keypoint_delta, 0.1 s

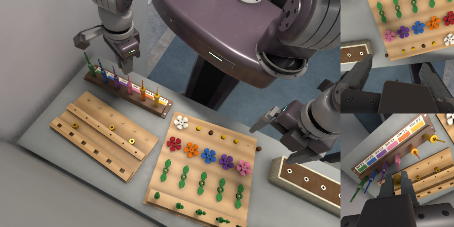R -85 470 359, 0 100 0, 62 0 -78, 17. L 286 417 127, 1 100 0, -71 1 70, 94. Base. Camera 663, 9 91 41, 99 -10 0

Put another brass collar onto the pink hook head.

R507503504510499484494499516 L500500500499500500499500500 B500500500
